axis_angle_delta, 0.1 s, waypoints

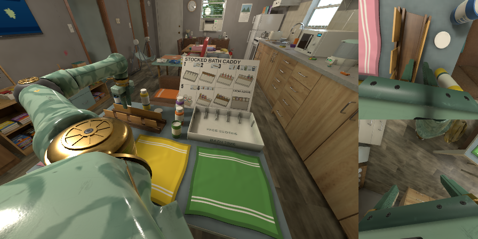R 400 -286 238, 0 0 -100, 0 100 0, 110. L 169 725 75, -4 7 -100, 73 68 1, 24. Base. Head 62 38. Camera 142 77 432, 37 70 -61, 88 -47 0

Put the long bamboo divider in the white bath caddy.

right position: 0.0 0.0 -0.1
left position: 0.0 0.0 -2.2; rotation: -0.35 0.70 -0.61 0.6; gripper: 1.8
base: 0.0 0.0 0.0
head: -0.8 0.0
